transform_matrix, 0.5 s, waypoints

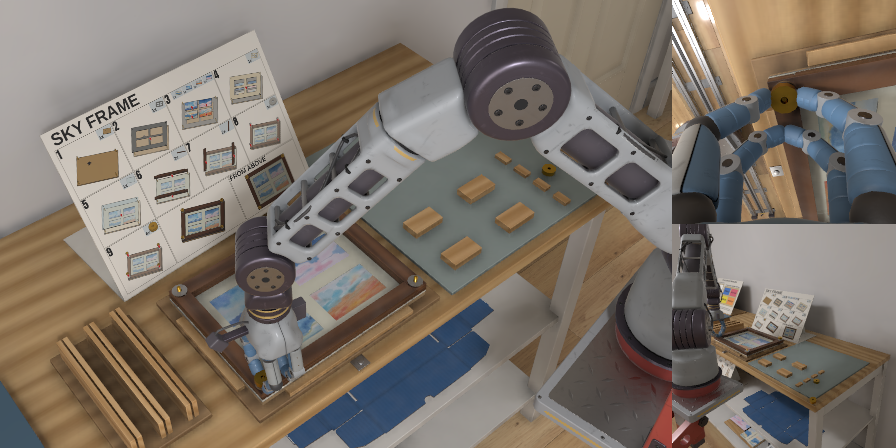R 699 414 859, 0 0 -100, 94 -33 0, 17, tips 18 -16 146, 18 17 146, -18 5 142, -18 -4 143. Base. Camera 155 914 1919, 45 -53 -72, -76 -65 0
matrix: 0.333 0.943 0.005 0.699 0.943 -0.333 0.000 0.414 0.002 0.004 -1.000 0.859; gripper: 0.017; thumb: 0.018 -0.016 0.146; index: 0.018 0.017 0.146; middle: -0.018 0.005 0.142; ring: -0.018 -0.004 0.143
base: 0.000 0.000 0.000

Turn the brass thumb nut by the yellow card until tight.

matrix: 0.405 0.914 0.005 0.698 0.914 -0.405 0.000 0.414 0.002 0.004 -1.000 0.858; gripper: 0.005; thumb: 0.019 -0.016 0.146; index: 0.018 0.017 0.147; middle: -0.018 0.005 0.144; ring: -0.018 -0.005 0.144
